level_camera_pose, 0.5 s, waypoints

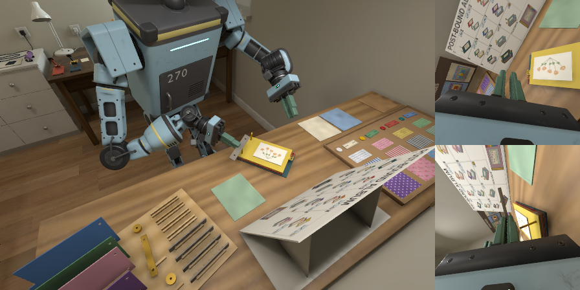R 51 512 538, 82 25 -52, -19 97 18, 3. L 245 417 587, 24 54 -81, -51 78 37, 10. Base. Camera 600, -2 69 73, 100 3 0
R513628385582525448481597518003 L561604397524554419449578537010 B500500500

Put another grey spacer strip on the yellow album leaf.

R521633401584500447500600500000
